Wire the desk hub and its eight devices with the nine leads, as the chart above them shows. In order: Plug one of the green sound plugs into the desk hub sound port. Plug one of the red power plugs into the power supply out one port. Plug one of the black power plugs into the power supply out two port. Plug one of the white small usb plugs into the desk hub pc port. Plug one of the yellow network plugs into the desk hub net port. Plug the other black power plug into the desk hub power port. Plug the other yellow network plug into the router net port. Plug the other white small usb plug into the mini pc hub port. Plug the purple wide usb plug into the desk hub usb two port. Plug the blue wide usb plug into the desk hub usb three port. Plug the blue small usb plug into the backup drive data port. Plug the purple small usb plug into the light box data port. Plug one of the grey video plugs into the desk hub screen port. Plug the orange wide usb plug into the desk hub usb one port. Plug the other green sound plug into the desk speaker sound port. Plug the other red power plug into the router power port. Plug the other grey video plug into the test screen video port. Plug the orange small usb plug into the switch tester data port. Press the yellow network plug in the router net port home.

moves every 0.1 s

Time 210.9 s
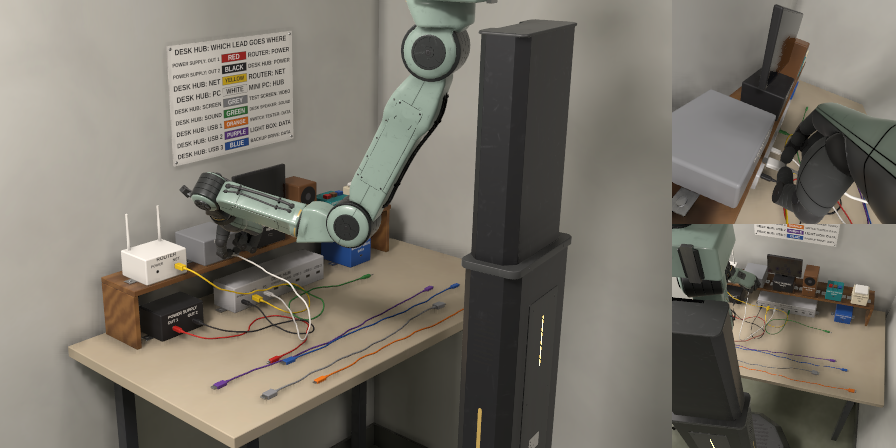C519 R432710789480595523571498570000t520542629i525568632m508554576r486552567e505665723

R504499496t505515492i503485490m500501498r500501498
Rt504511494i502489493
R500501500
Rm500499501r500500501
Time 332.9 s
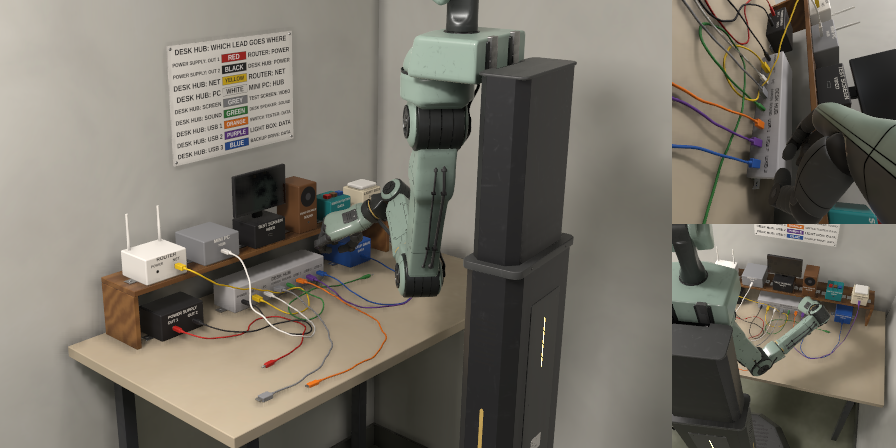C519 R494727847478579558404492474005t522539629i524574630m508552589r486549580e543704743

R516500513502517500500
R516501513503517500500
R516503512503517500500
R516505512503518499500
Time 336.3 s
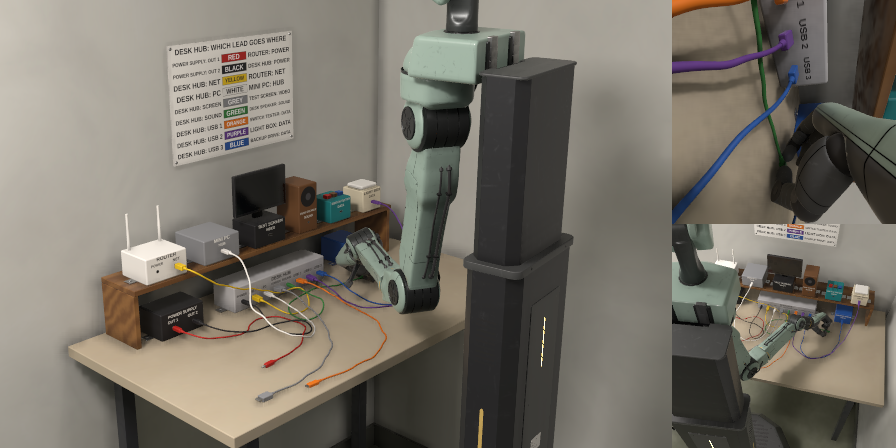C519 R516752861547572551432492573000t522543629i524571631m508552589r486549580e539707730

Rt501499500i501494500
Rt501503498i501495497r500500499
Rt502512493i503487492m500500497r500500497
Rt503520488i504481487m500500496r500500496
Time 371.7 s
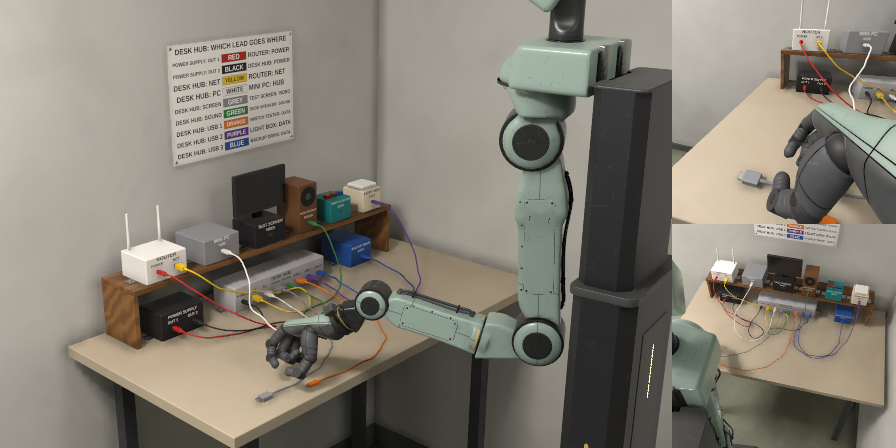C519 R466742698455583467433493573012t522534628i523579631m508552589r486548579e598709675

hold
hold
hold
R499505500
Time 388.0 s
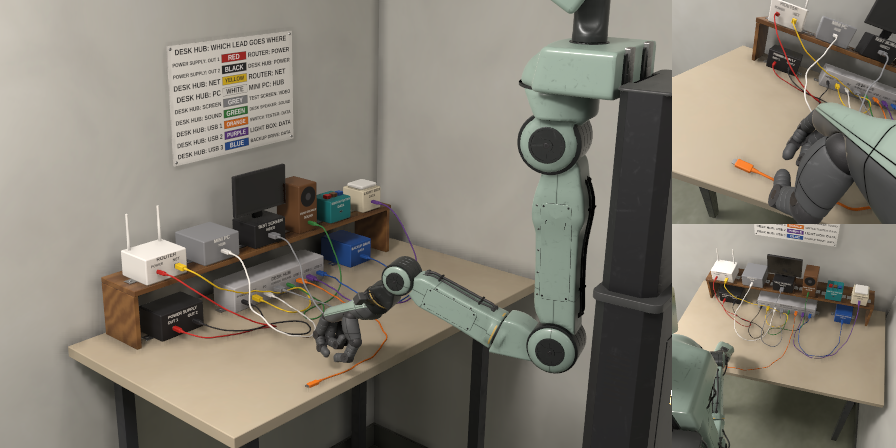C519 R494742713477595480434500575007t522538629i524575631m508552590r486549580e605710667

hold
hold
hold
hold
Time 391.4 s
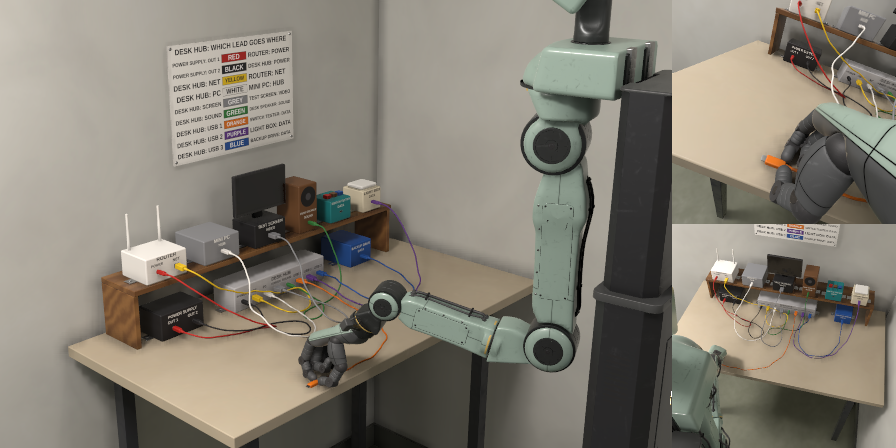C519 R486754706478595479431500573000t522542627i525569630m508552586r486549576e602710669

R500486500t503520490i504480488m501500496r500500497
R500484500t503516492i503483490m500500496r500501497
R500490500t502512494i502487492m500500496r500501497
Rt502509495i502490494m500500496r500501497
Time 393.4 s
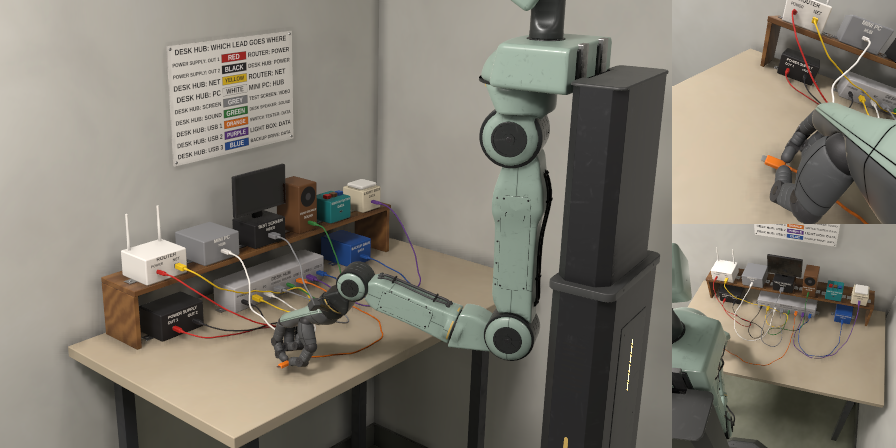C519 R470748720477595479433500575000t523542628i524568631m508554575r486551567e586710681

R517488523500515500500
R519487527500518500500t502512495i503488493
R519487528500518500500t502514493i503486491
R519487528500518500500t503516492i503484490
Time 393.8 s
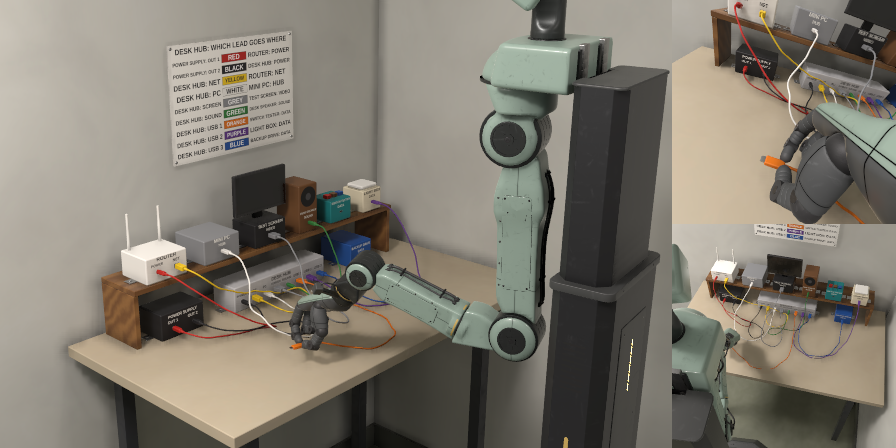C519 R478742731472595485454500589000t523543628i526568631m508554575r486551567e587710680

R520487529500519500500t503518490i503482488
R521486530500519499500t503520488i504480486
R521486531500519499500t503522488i505479486
R522486533500519499500
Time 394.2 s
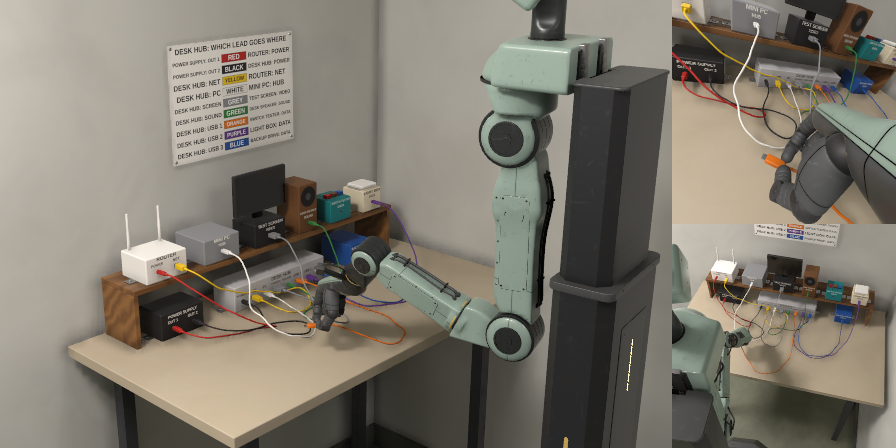C519 R487736745469595493481501598000t523543628i524568631m508554575r486551567e586710680

R524485536500518499500
R525484538501518500500
R527484539501518500500
R528485541500517499500
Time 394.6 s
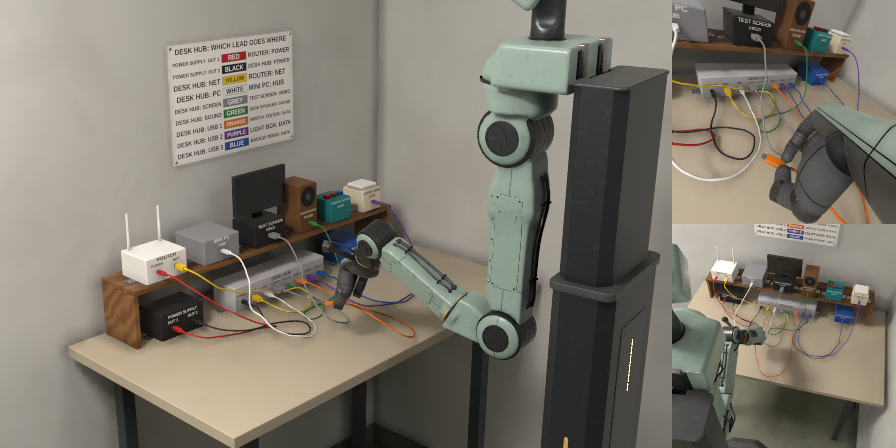C519 R496730759467595501505501600000t523543628i524568631m508554575r486551567e581710683

R527485542500515499500
R527486542501514499500
R528487541501512499500
R528487542500511499500
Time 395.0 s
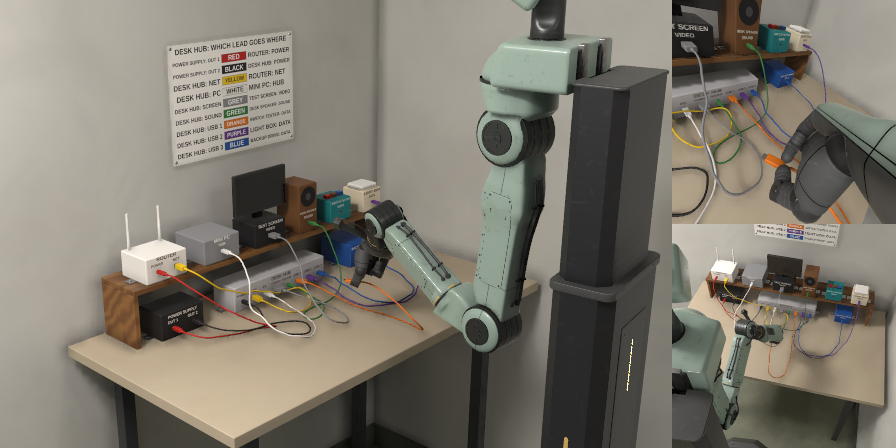C519 R510723780469595508529502596000t523543628i524568631m508554575r486551567e575710689

R528487543500510500500
R528487542501509500500
R528487542501509499500
R528487542501509499500
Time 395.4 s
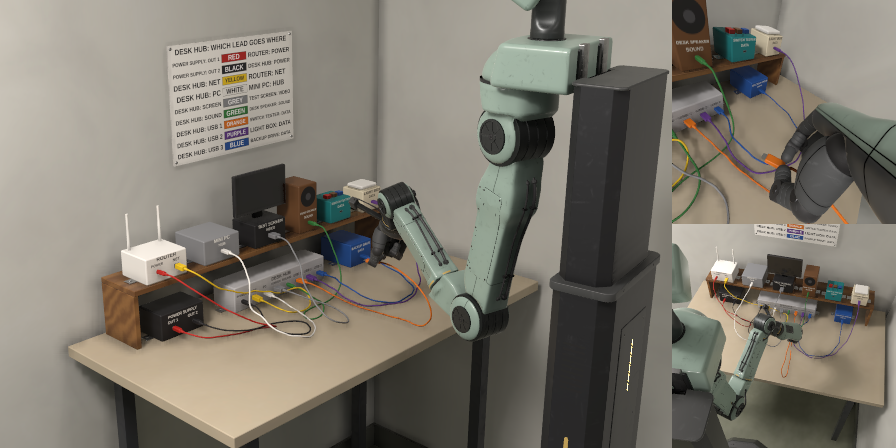C519 R521718796469594511541502591000t523543628i524568631m508554575r486551567e570708700

R525487544501509499500
R521488546500509499500
R513488548500509499500
R505489550501509500500
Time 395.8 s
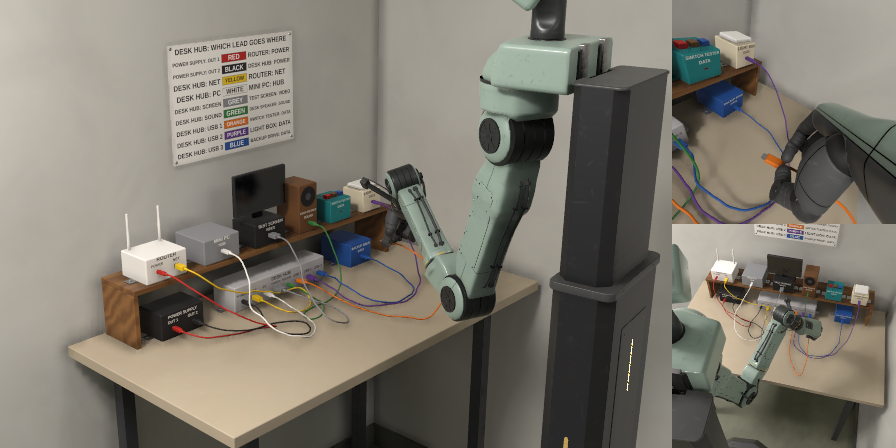C519 R531712819472595515554502584000t523543628i524569631m508554575r486551567e566703716

R495490550501508500500
R486491548501507499500
R479492547501506499500
R474494545501506500500
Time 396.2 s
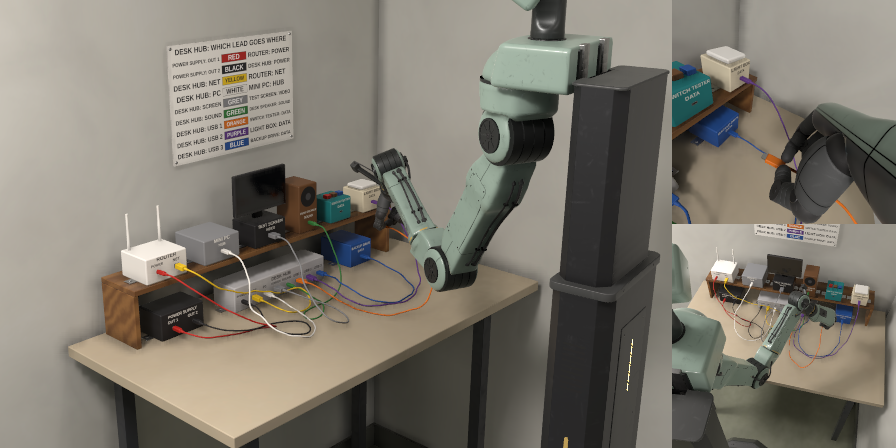C519 R527708841474595518563502578000t523543628i524569631m508554575r486551567e558693734

R472495542501505500500
R472495539501504500500
R473498536501504500500
R474502532
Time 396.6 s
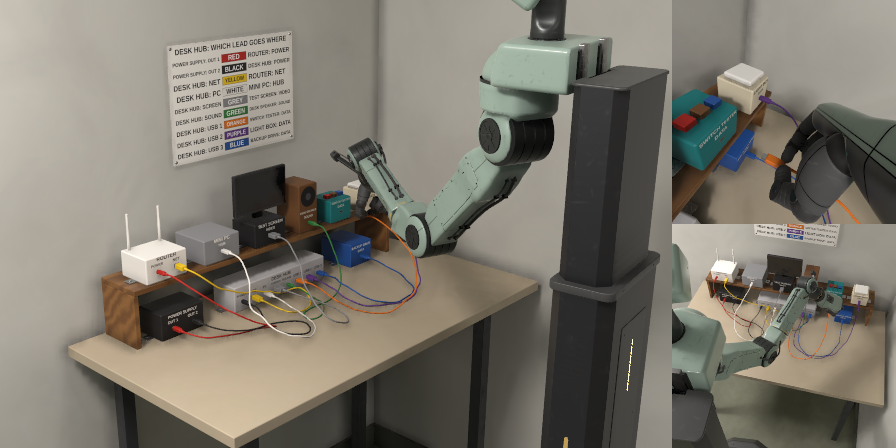C519 R515707859475595520569502573000t523543628i524569631m508554575r486551567e548679749

R476506525502501500500
R479508520
R486506512501500501500
hold
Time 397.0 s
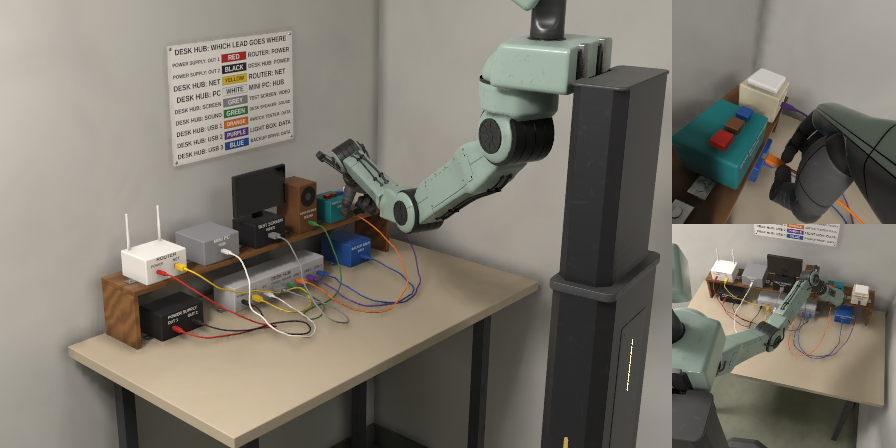C519 R507710868476595521569502572000t523543628i524568631m508554575r486551567e543669755

Rt502521487i505479485
Rt502517490i504482488m500500499r500501500
Rt501513493i503486491m500501498r500501499
Rt500509496i502490494
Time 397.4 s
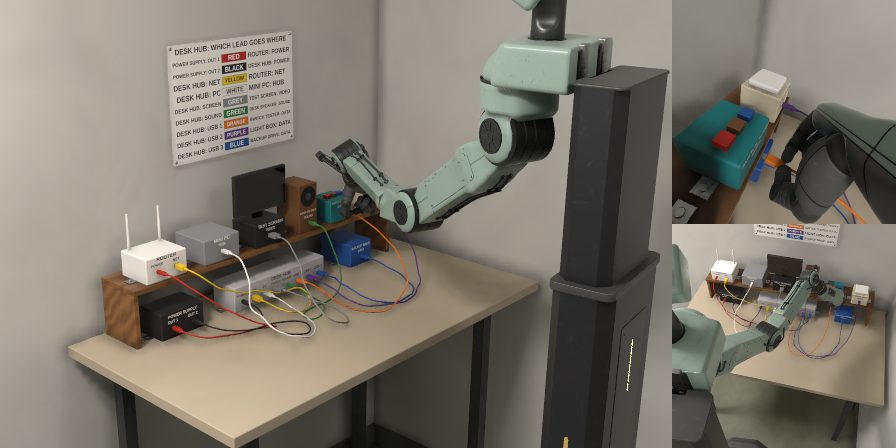C519 R507710868475594521569502572000t523543628i524568631m508554574r486552567e543669755

Rm500501500
Rm500500501r500500501
R499499501499498499500
R498499502499497498500
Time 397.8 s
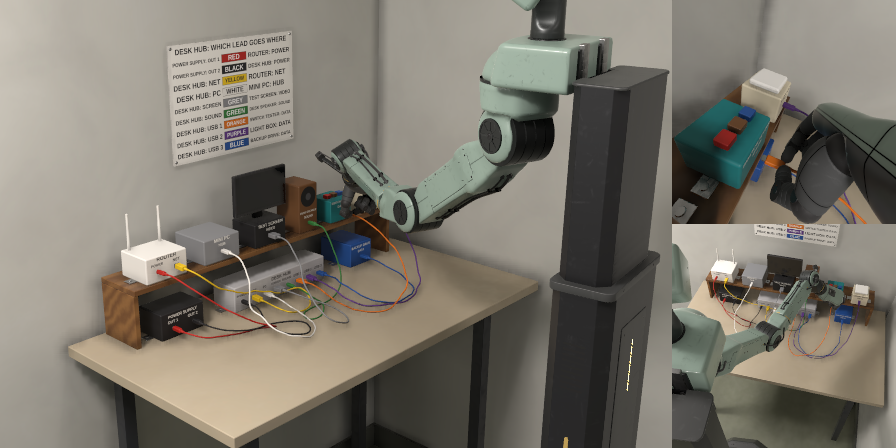C519 R506710868475595521568502573000t523543629i524568631m508555575r486552567e542668756

R498499503499498499500
R498500502
R499500501
hold
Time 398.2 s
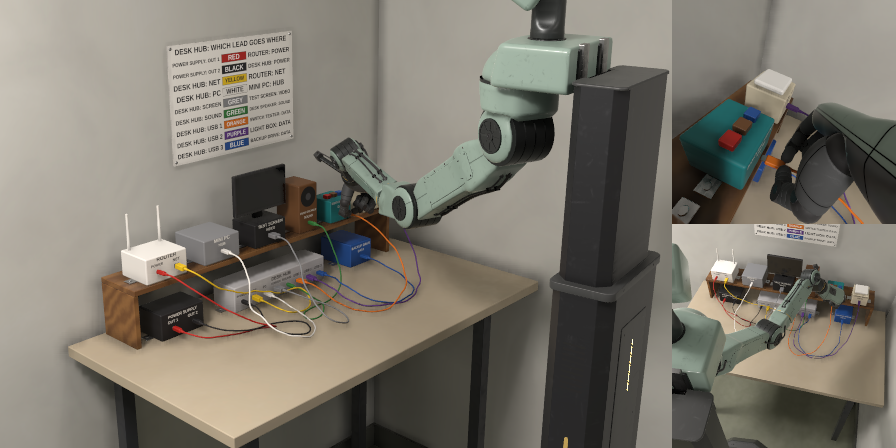C519 R506710869476595519567502574000t523543629i524568631m508555575r486552567e542667757

hold
R499499502
R499499503
R499499503
R498500503
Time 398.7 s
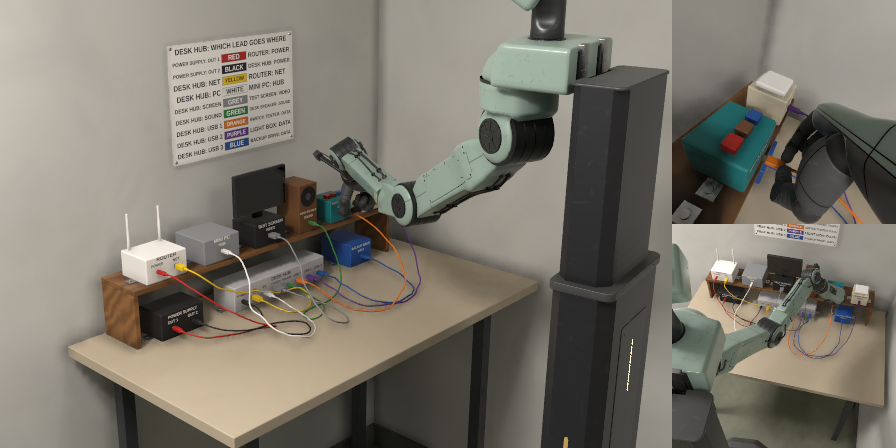C519 R505710870476595519567502574000t522543629i524568631m508555575r486552567e542665758

hold
R497499502t502510495i502489493m500499501
Rt503512493i503486491r500499500
R496499502t503515492i503484490
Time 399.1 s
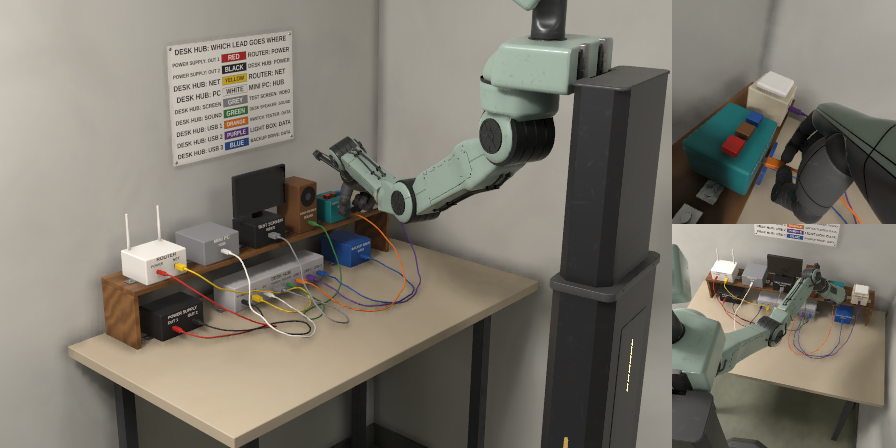C519 R505710870476595519567502574000t522543628i524569631m508554575r486552567e541664758

Rt504517490i504482488
Rt504519489i503480486
Rt505521488i502478485
Ri504478485
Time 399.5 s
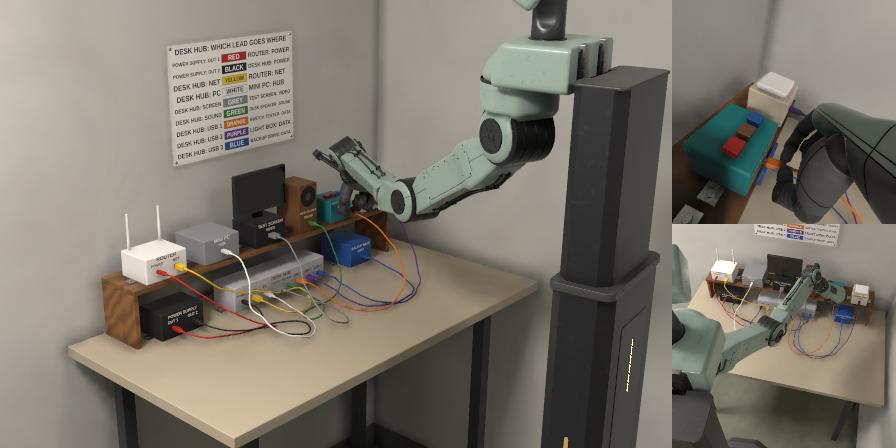C519 R505709871476595519567502574000t521543628i526569631m508554576r486552567e541664759

hold
hold
R496500501
R495499501
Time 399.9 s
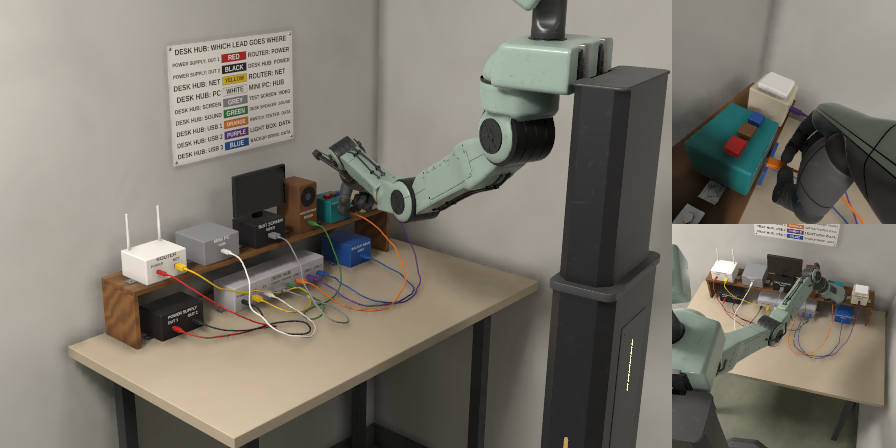C519 R505709871476595519567502574000t520543628i524569631m508554576r486552567e541664759

R494499501
R494500502
R493500503
R493499503
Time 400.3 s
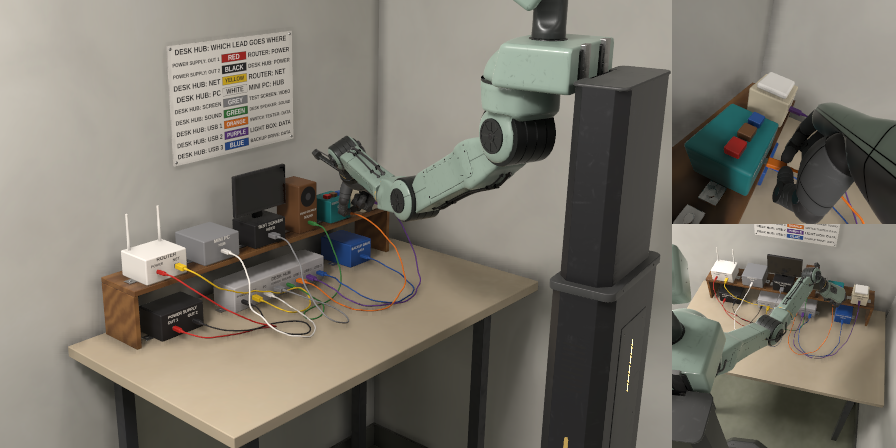C519 R505709871476595519567502574000t520543628i524569631m508554576r486552567e541663759

R492499503
Rt508521487
hold
hold
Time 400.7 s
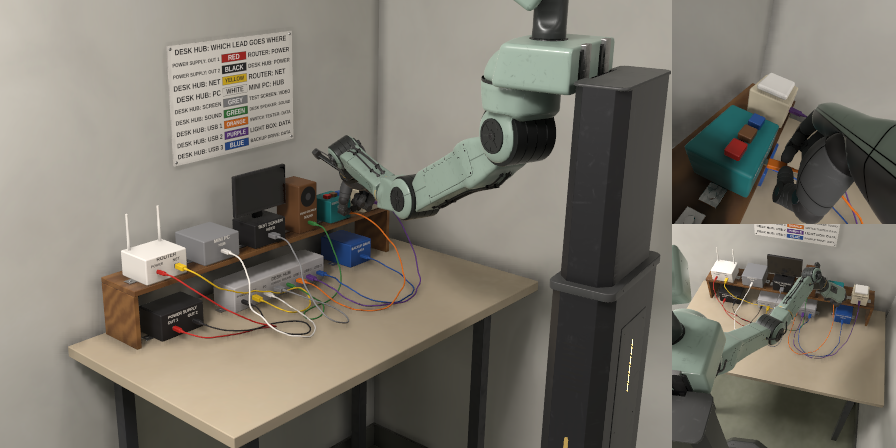C519 R505709871476595519567502574000t520543628i524569631m508554576r486552567e540662759

hold
hold
hold
R493501501
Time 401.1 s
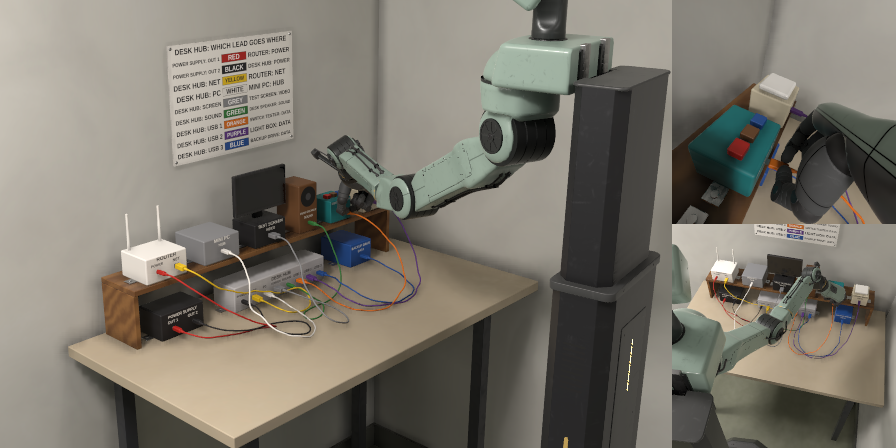C519 R504709871476595519567502574000t522543628i524569632m508554576r486552567e540662759

R492501502
R491500503
R491499503
R491499503
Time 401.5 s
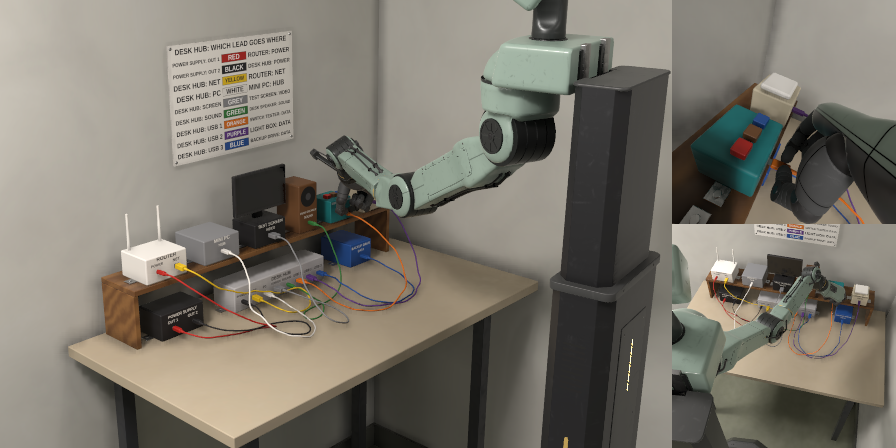C519 R503709872476595519567502574000t522543628i524569632m508554576r486552567e540661760

hold
hold
hold
hold
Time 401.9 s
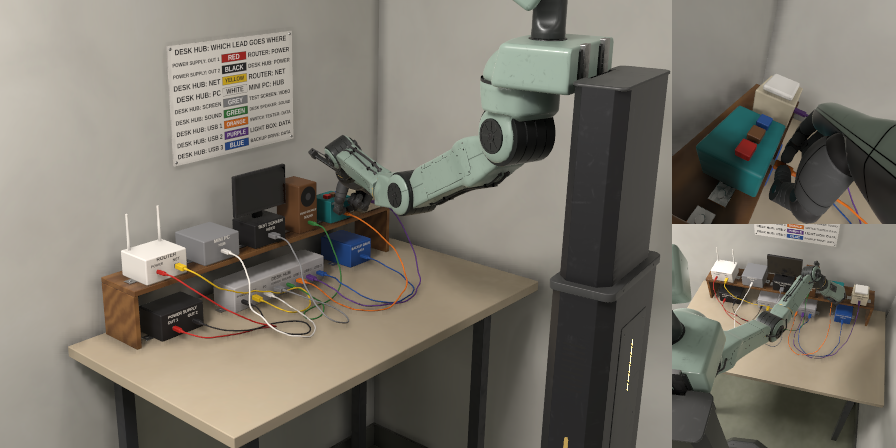C519 R502709872476595519567502574000t524543628i524569631m508554576r486552567e539660760

hold
R497500501t503518491i504482488
R498500500t501507497i501493496
Rt500499500i500501500
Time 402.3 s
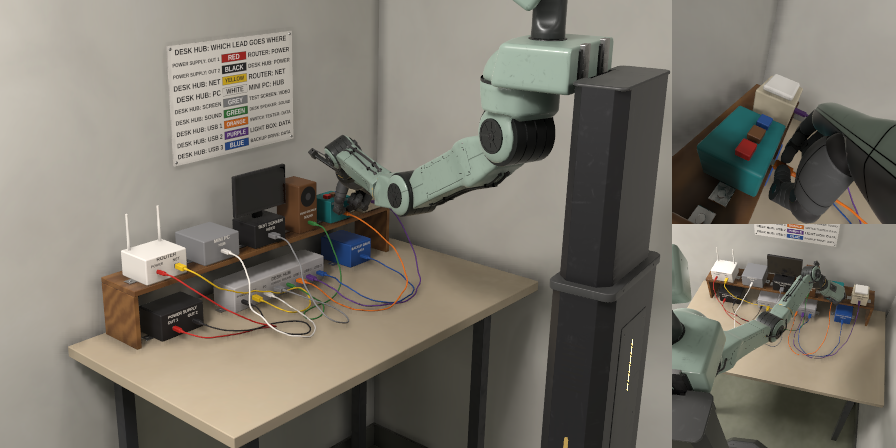C519 R502709872476595519567502574000t524543629i524569631m508554576r486552567e539660760

R499501499
R503504495503501501500t500498500i500501500
R509508491506503502500t500497500i500503500m500499502r500499502
R511509489506503503500t499496500i499505499m500499507r500498506
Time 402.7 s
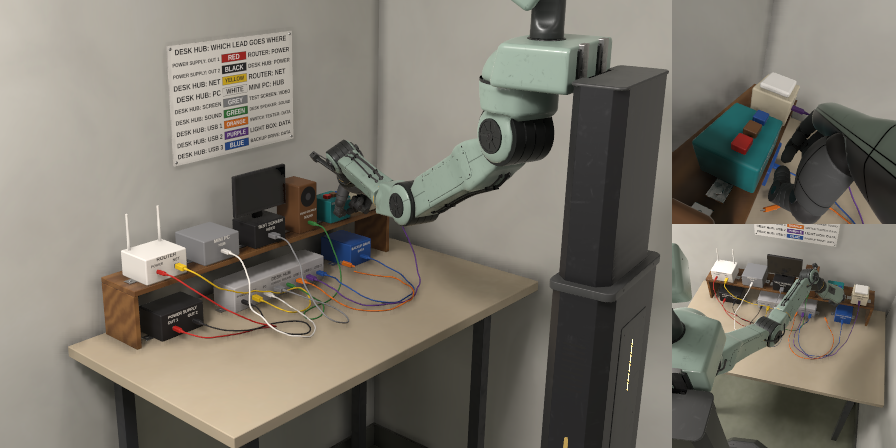C519 R503711870475594524569500573002t524541629i524570631m508554576r486551567e541667756

R509507491506503503500m500498509r500498509
R506505495504502502500t499499500m500499509r500498508
Rt499500500m500500507r500499506
hold
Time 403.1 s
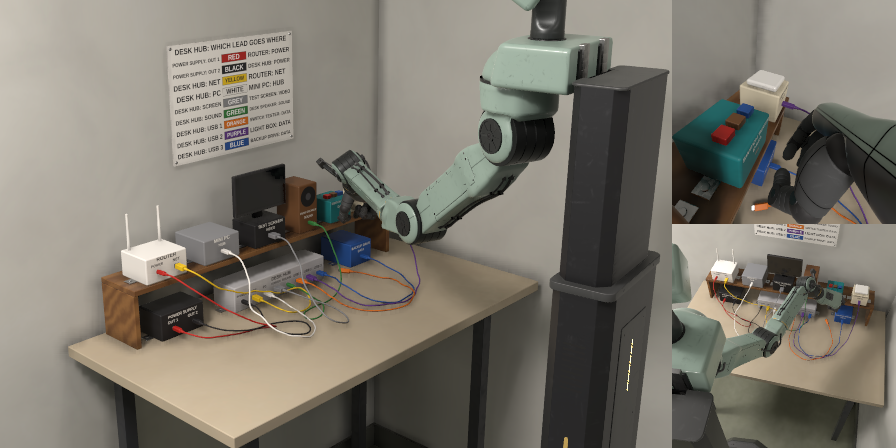C519 R506713868473591530570498571005t523538628i524574631m508552587r486548577e544674751

Rr500500502
Rt499501500i500499500m500500501
Rt500505500i501495500r500500501
hold
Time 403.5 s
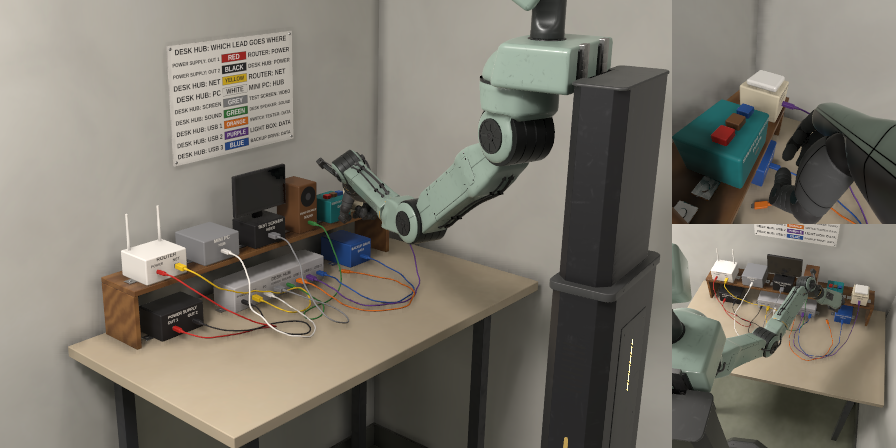C519 R506713868473591530570498571001t522541628i524572631m508552589r486548579e544674751

Ri500495500
Rt500502500i500495500
Rt500502500i501495500
Rt500503500i501495500
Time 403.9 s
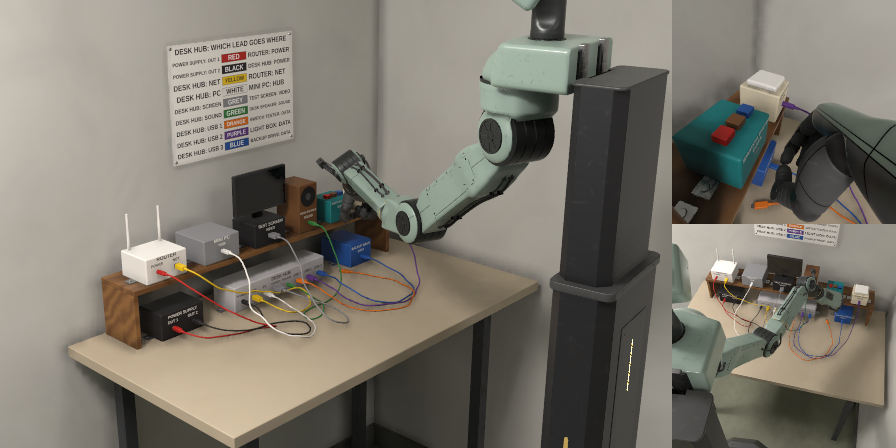C519 R506713868473591530570498571000t523544629i525566631m508552589r486548580e544674751

Rt500504500i501496500
Rt500504500
R500497500t500504500i500499500
R501493501t500500499i500498499
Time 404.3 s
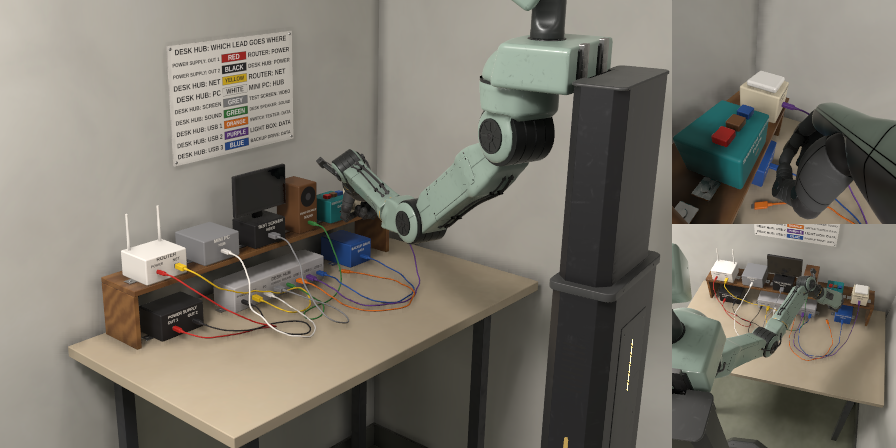C519 R506712868473591530570498571000t522548629i525563631m508552589r486548580e544674751

R500493502t500501498i500497498m500500498r500500498
R498497502m500500497r500500496
R497499502t500502499m500500496
R497499502m500500496r500500497
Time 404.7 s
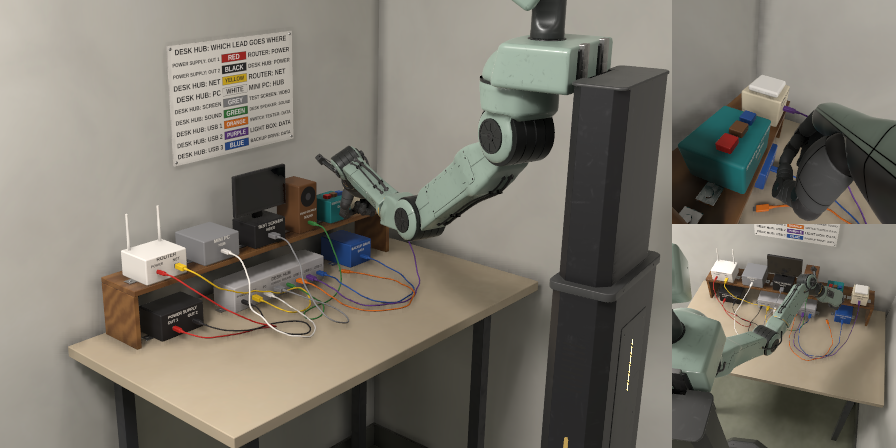C519 R505710869473591530570498571000t522547628i525562630m508552586r486548576e543672752

R497499502r500501497
R498499502m500501498
R498499502
R497499502m500500499
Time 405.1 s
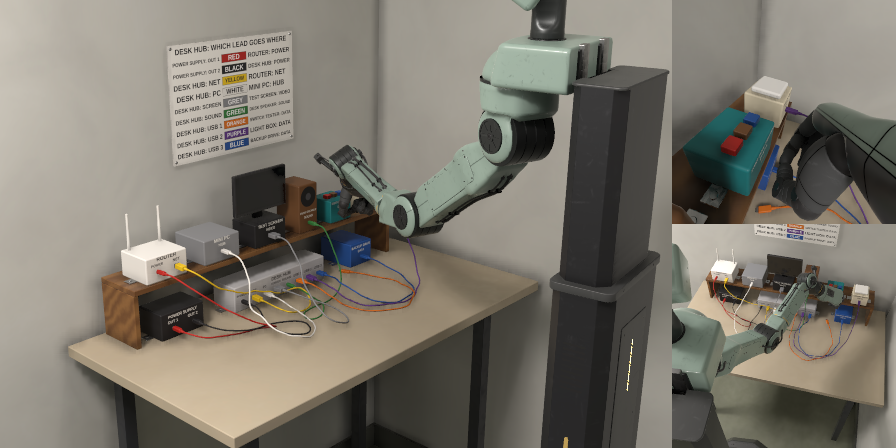C519 R504710870473591530571498571000t522547628i525562630m508553583r486549573e542671753

R497500502
R498500502
R499500501
hold
R500500500
hold
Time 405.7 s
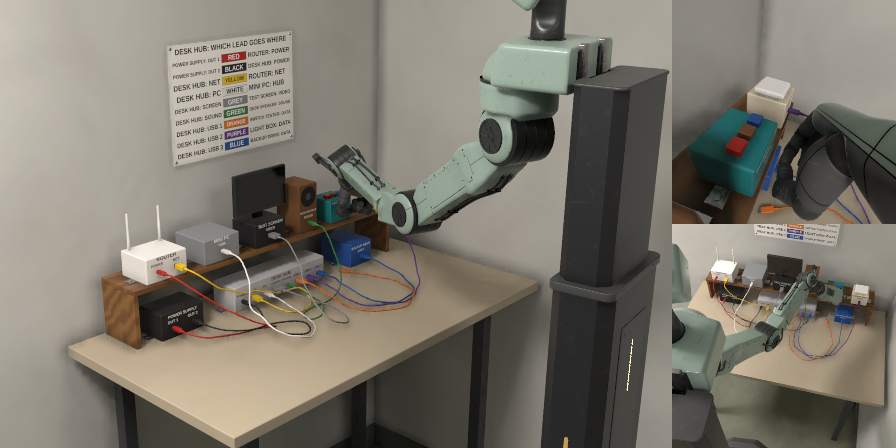C519 R503710871473591530570498571000t522547628i525562630m509553583r486549573e542670754

hold
R498500502
R497500503
R496499503
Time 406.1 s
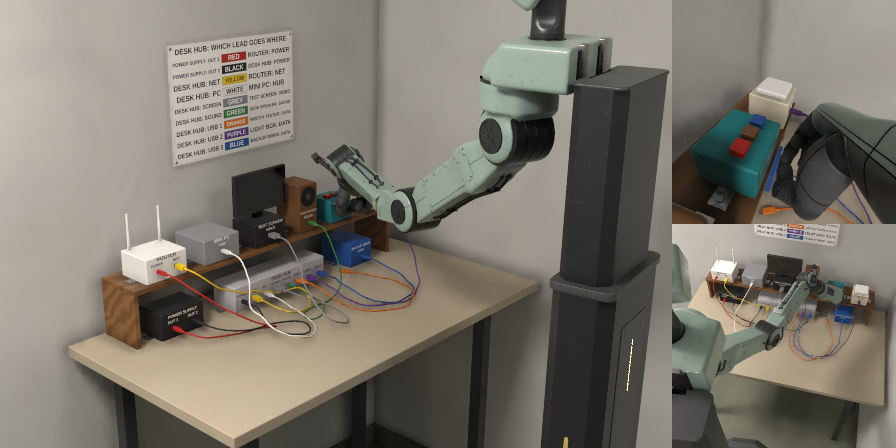C519 R503710872473591530570498571000t522547628i525562630m509553583r486549573e541668755

R496500503
R498500502
hold
hold
hold
